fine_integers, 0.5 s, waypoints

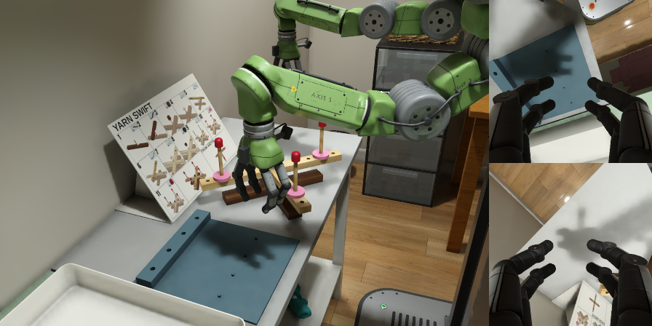R 556 -332 190, 0 0 -100, -72 70 0, 45, tips 19 -30 147, 18 30 147, -18 30 146, -18 -30 146. L 412 338 185, 0 0 -100, -89 45 0, 44, tips 19 30 147, 18 -30 146, -18 -30 146, -18 30 146. Base. Camera 143 1050 703, 34 -80 -49, -93 -36 -5
55633,-33208,18998,12255,-28913,-23,4458,1872,-3038,14683,1842,3020,14662,-1842,3041,14640,-1842,-3017,14604,41195,33845,18501,16503,-26702,11,4433,1850,2996,14681,1842,-3037,14624,-1842,-2958,14625,-1842,2962,14634,0,0,0

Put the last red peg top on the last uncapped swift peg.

done
